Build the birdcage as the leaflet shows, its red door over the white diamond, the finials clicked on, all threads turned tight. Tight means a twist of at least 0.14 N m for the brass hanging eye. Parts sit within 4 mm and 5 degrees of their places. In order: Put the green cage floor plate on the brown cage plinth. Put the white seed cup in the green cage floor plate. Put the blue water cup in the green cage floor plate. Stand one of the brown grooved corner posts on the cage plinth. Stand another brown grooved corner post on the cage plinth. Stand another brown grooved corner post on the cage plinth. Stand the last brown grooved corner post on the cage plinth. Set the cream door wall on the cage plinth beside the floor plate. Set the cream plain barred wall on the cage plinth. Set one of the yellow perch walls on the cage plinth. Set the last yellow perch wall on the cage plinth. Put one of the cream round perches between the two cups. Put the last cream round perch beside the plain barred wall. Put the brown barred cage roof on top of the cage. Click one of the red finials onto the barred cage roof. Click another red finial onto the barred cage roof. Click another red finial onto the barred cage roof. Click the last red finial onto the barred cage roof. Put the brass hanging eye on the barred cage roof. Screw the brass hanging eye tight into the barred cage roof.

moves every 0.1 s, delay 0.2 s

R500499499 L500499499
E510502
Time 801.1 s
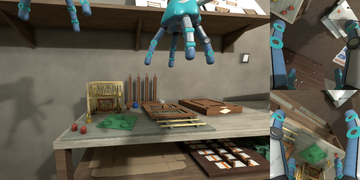C507 R525491315500600500401500511126t500427623i572500623m500572623r428500623e588448280 L457466311501600501599499489126t500573623i573500623m500427623r427500623e394427275 E506507

E533506
E566512
E599518
E621522
E628524
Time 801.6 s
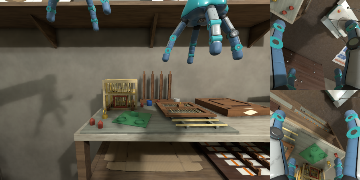C508 R540491309500600500404500527126t500427623i572500623m500572623r428500623e596447265 L472466316501600500596499472126t500573623i573500623m500427623r427500623e404426292 E516509

E619522
E594517
E559511
hold
hold
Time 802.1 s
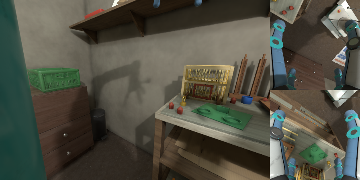C515 R582488268499600500440500580126t500427623i572500623m500572623r428500623e600444198 L532463314501600500560500420126t500573623i573500623m500427623r427500623e463423335 E553516

hold
hold
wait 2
L499497499t500497500i496500500m500503500r504500500
L499496499t500488500i488500500m500512500r512500500
L499496499t500488500i488500500m500512500r512500500
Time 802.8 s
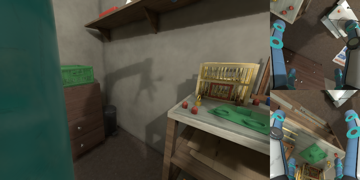C516 R583488265499600500443500582126t500427623i572500623m500572623r428500623e599444194 L535462313501600500557500418126t500572623i572500623m500428623r428500623e467423337 E555516

Lt500490500i489500500m500511500r511500500
Lt500493500i489500500m500511500r511500500
Lt500495500i489500500m500511500r511500500
Lt500495500i489500500m500511500r511500500
Lt500494500i489500500m500511500r511500500
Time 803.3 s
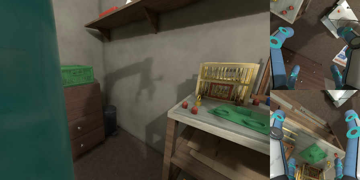C516 R583488265499600500443500582126t500427623i572500623m500572623r428500623e599444194 L535462313501600500557500418097t500556624i553500624m500446624r447500624e467422336 E555516

Lt500493500i489500500m500511500r511500500
L499498499t500492500i488500500m500512500r512500500
Lt500491500i488500500m500512500r512500500
Lt500491500i488500500m500512500r512500500
L499498500t500490500i487500500m500513500r513500500
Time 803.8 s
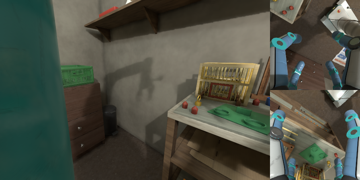C516 R583488265499600500443500582126t500427623i572500623m500572623r428500623e599444194 L535461313501600500557500418070t500546624i537500624m500462624r463500624e467422336 E555516

Lt500488500i488500500m500512500r512500500
Lt500487499i494500499m500506499r506500499
Lt500487499i495500499m500505499r505500499
Lt500494498i489500496m500511496r511500496
Lt500498500i498500500m500502500r502500500 B502500496
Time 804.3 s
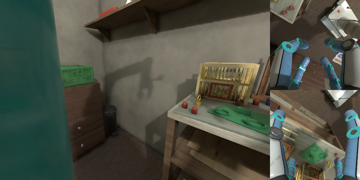C516 R583488265499600500443500582126t500427623i572500623m500572623r428500623e599444194 L535461313501600500557500418039t500528623i524500623m500476623r476500623e467422336 E555516

Lt500496499i494500498m500506498r506500498 B504500489
Lt500484494i481500490m500519490r519500490 B507500479
L499499498t500498501i502500501m500499501r498500501 B511499470
R500498499 Lt500494498i492500497m500508497r508500497 B514498463
Lt500506504i513500506m500487506r487500506 B516497458
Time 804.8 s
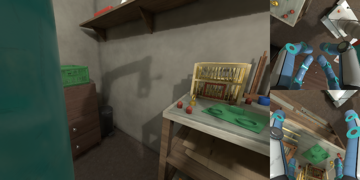C516 R583487265500600500443500582126t500427623i572500623m500572623r428500623e599444194 L535461313501600500557499418012t500516620i509500618m500491618r491500618e468422337 E555516

L501499500t500504502 B519495454
R500499499 B522493451
Li505500501m500495501r495500501 B524491453
B526489452
B528487450
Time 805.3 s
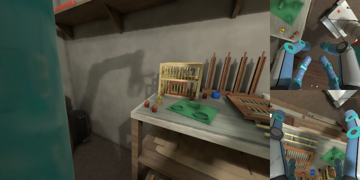C516 R583487264499600500443500582126t500427623i572500623m500572623r428500623e599444196 L535461313501600500557500418029t500522623i521500623m500479623r479500623e464422335 E555516

B530485447
R500499499 L501499499 B532483444
B533481441
B534479439
B534476441
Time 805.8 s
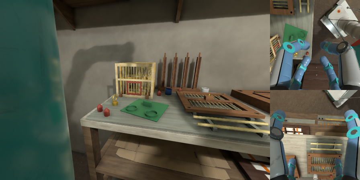C516 R583488264499600500443500582126t500427623i572500623m500572623r428500623e599444194 L535461313501600500557499418031t500522623i522500623m500478623r478500623e468422336 E555516

B533474442
B533472444
B531470447
B529468449
B528465454
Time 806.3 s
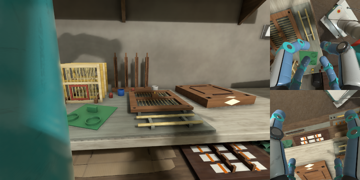C516 R583488264499600500443500582126t500427623i572500623m500572623r428500623e599444194 L535461313501600500557499418031t500522623i522500623m500478623r478500623e468422336 E555516

B526463459
B523461463
B520459469
B517457477
B514456484
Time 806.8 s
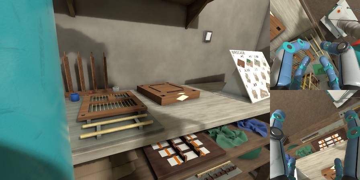C516 R583488264499600500443500582126t500427623i572500623m500572623r428500623e598444195 L535461313501600500557500418031t500522623i522500623m500478623r478500623e464422335 E555516

B511454491
B507453498
B503452507
L496498498 B499451515
hold
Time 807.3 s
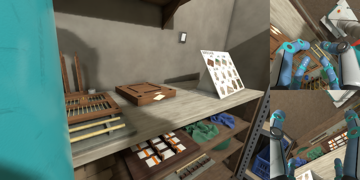C516 R583488264499600500443500582126t500427623i572500623m500572623r428500623e598444194 L535461313500600500557500418031t500522623i522500623m500478623r478500623e466422336 E555516

L497498500
hold
hold
hold
hold
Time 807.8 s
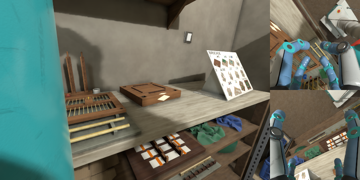C516 R583488264499600500443500582126t500427623i572500623m500572623r428500623e599444194 L535461313501600500557500418031t500522623i522500623m500478623r478500623e467422336 E555516

hold
hold
hold
B500500500
B494500495
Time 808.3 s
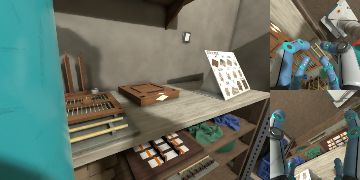C516 R583488264499600500443500582126t500427623i572500623m500572623r428500623e599444194 L535461313501600500557499418031t500522623i522500623m500478623r478500623e467422336 E555516

B480501478
B465501465
R494494494 B454503445
L498497497 B445502438
B441502431
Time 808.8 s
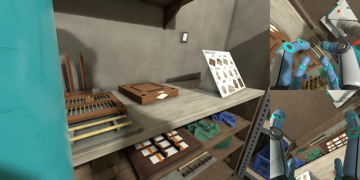C516 R583487264499600500443500582126t500427623i572500623m500572623r428500623e599444194 L535461312501600500557499418031t500522623i522500623m500478623r478500623e467422336 E555516

R501500500 L502500500 B440501426
B442500428
B447499430
B456498435
B468497445
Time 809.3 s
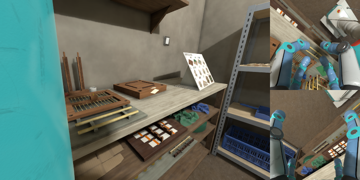C515 R583487264500600500443500582126t500427623i572500623m500572623r428500623e600444194 L535461312501600500557499418031t500522623i522500623m500478623r478500623e469422336 E555516

B482496458
L500500502
R502500502 L501500502
L499499502
R496498500
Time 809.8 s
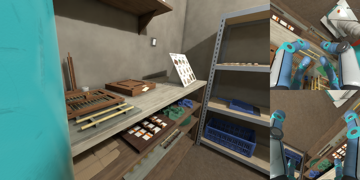C516 R584488264499600500443499582126t500427623i572500623m500572623r428500623e599444194 L535461313500600500557500418031t500522623i522500623m500478623r478500623e467422336 E555516

hold
hold
hold
hold
hold
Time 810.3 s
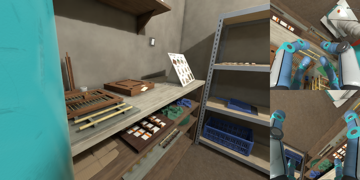C516 R583488264499600500443500582126t500427623i572500623m500572623r428500623e599444194 L535461313501600500557499418031t500522623i522500623m500478623r478500623e467422336 E555516

R499498499
B497500501
B488500504
B477500509
B466500509
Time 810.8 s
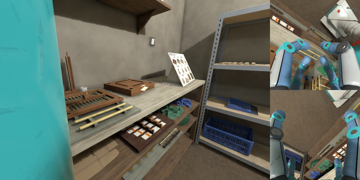C516 R583488264499600500443500582126t500427623i572500623m500572623r428500623e598444194 L535462313500600500557500418031t500522623i522500623m500478623r478500623e467422336 E555516

B456501509
B447502514
B441502520
R497498499 L497498499 B438502525
B437502527
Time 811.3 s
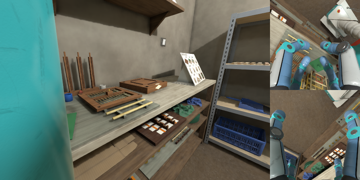C516 R583488264499600500443500582126t500427623i572500623m500572623r428500623e601444195 L535461313501600500557500418031t500522623i522500623m500478623r478500623e470422338 E555516

B439502529
B444502528
B452503527
B461503526
B472503526
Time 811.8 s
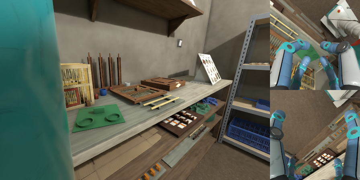C516 R583487264500600500443500582126t500427623i572500623m500572623r428500623e601444195 L535461313501600500557499418031t500522623i522500623m500478623r478500623e470422338 E555516

B485504524
hold
hold
hold
hold
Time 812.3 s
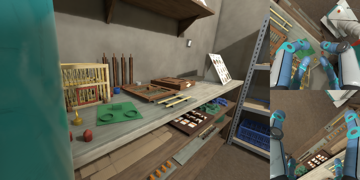C516 R583488264499600500443500582126t500427623i572500623m500572623r428500623e599444194 L535461313501600500557499418031t500522623i522500623m500478623r478500623e467422336 E555516

hold
R500499500
hold
hold
hold
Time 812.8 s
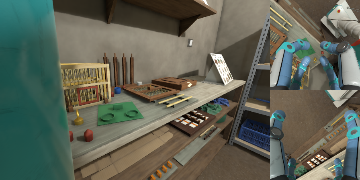C516 R583488264499600500443500582126t500427623i572500623m500572623r428500623e599444194 L535461313501600500557499418031t500522623i522500623m500478623r478500623e467422336 E555516

hold
R501498491503497502500 B500500500
R502496483507495505500
R503495475510493507500
R503494471511491508500
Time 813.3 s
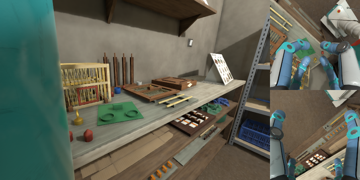C516 R584487262497600503440496580126t500427623i572500623m500572623r428500623e600444192 L535461313501600500557499418031t500522623i522500623m500478623r478500623e467422336 E555516

R503494470512490508500
R503494470512491508500
R504495470512491509500
R504495470512490509500
R504494470512490509500e499513454
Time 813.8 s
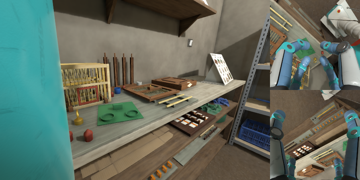C516 R585484246478594525430467564126t500427623i572500623m500572623r428500623e608453163 L535461313501600500557499418031t500522623i522500623m500478623r478500623e467422336 E555516

R503494470512490509500
R503495471512491509500
R503495473511491508500
R503495477509492507500
R501496483507494505500
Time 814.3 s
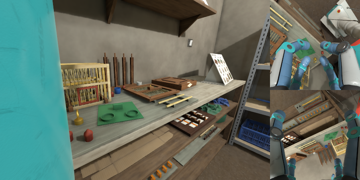C516 R587482232460583539428445543126t500427623i572500623m500572623r428500623e606459144 L535461313501600500557499418031t500522623i522500623m500478623r478500623e467422336 E555516

R500498491
R500499497
hold
hold
hold
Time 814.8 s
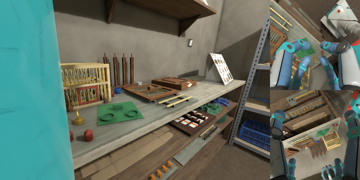C516 R588481226452577543429438533126t500427623i572500623m500572623r428500623e604462135 L535461313501600500557499418031t500522623i522500623m500478623r478500623e467422336 E555516

hold
R499498499
R498498499
hold
hold
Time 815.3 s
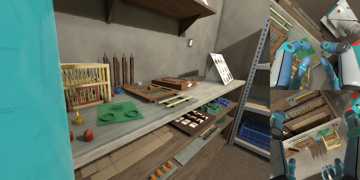C516 R588481226452577542429438533126t500427623i572500623m500572623r428500623e604462135 L535461313501600500557500418031t500522623i522500623m500478623r478500623e467422336 E555516

hold
L492508505500498500500
L483519510500496500500
L476528515500495500500
L473532518500495500500
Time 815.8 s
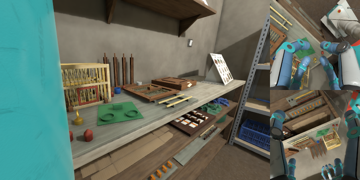C516 R587481226452577543429438533126t500427623i572500623m500572623r428500623e604462135 L531466315501600500559500420031t500522623i522500623m500478623r478500623e464424339 E555516

L471535519500494500500
L471535520500493500500
L471535520500494500500e467518508
L471536520500494500500e467518506
L471536519500494500500e468520505
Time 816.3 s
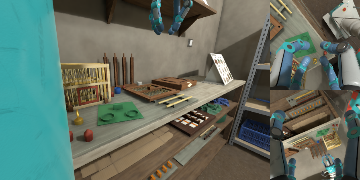C516 R587481226452577542429438533126t500427623i572500623m500572623r428500623e604462134 L518483325501600500567500426031t500522623i522500623m500478623r478500623e450433345 E555516

L472536520500494500500e469520503
L473537520500493500500e471518500
L473537519500494500500
L473538519500495500500
L474538519500496500500
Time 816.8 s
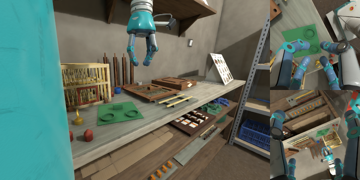C516 R587481226452577542429438533126t500427623i572500623m500572623r428500623e604462135 L501506337501600500576499435031t500522623i522500623m500478623r478500623e429445347 E555516

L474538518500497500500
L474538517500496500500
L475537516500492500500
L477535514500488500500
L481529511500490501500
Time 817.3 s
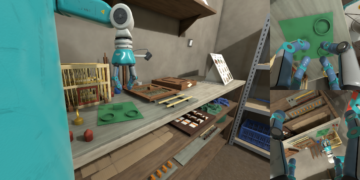C516 R587481226452577543429438533126t500427623i572500623m500572623r428500623e604462135 L487528347500600499582499443031t500522623i522500623m500478623r478500623e418452344 E555516

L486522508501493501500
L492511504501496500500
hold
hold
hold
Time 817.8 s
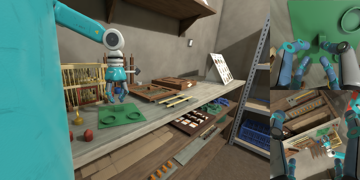C516 R587481226452577542429438533126t500427623i572500623m500572623r428500623e604462134 L481538351500600500588500453031t500522623i522500623m500478623r478500623e416454344 E555516

L500499500
hold
L502498497
L506495491500499500500
L508494488
L508494488500499500500
L505495491
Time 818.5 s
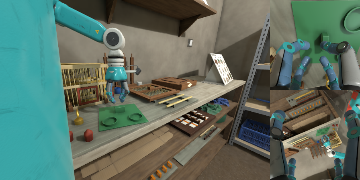C516 R587481226452577542429438533126t500427623i572500623m500572623r428500623e604462135 L483537349500600500589500454031t500522623i522500623m500478623r478500623e417454344 E555516

L502497495499499500500
hold
hold
hold
L500505500
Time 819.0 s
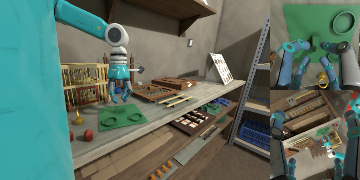C516 R587481226452577542429438533126t500427623i572500623m500572623r428500623e604462135 L485536346500600499589500455031t500522623i522500623m500478623r478500623e418454345 E555516

L500511500
L500514499
L499514499501500499500
L499513499
L499512499
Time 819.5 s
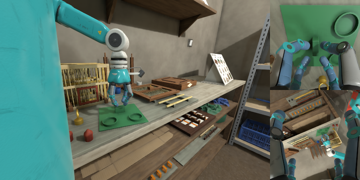C516 R587481226452577542429438533126t500427623i572500623m500572623r428500623e604462135 L485541346500600499589500455031t500522623i522500623m500478623r478500623e421454346 E555516

L500507500
hold
L499499499
hold
Lt500495500i496500500m500504500r504500500
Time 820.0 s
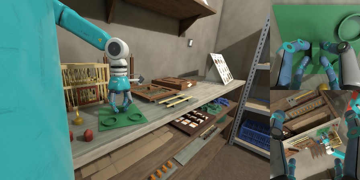C516 R587481226452577542429438533126t500427623i572500623m500572623r428500623e604462134 L485546346501600500589499455031t500522623i522500623m500478623r478500623e422455347 E555516

Li495500500m500505500r505500500
Lt500495500i495500500m500505500r505500500
Lt500494500i495500500m500505500r505500500
Lt500499500i497500500m500503500r505500500
Lt500495498i493500497m500507497r507500497
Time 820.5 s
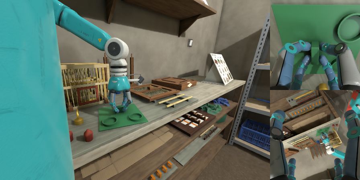C516 R587481226452577543429438533126t500427623i572500623m500572623r428500623e604462135 L485546345501600500589499455023t500518624i518500623m500481623r482500623e422455347 E555516

Lt500487493i481500490m500519490r518500490
Lt500479487i472500481m500528481r527500481
L500497500t500479486i470500479m500530479r529500479
L500491500r528500480
L500484500
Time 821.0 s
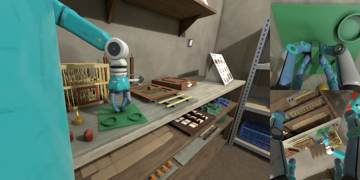C516 R587481226452577542429438533126t500427623i572500623m500572623r428500623e604462134 L485546345501600500589499455017t500515623i516500623m500484623r485500622e422455347 E555516

L500481499t500481488
L501481500
L508481507
L516480515500499500500
L520478526500496500500e517491505
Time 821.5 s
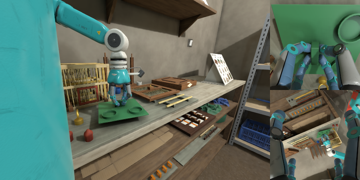C516 R587481226452577542429438533126t500427623i572500623m500572623r428500623e604462135 L486538346501600500589499455017t500515622i515500622m500484622r485500622e420454346 E555516

L519477534500493501500e518493506
L516478532500493500500e515495505
L510484523500494500500
L506490512
hold
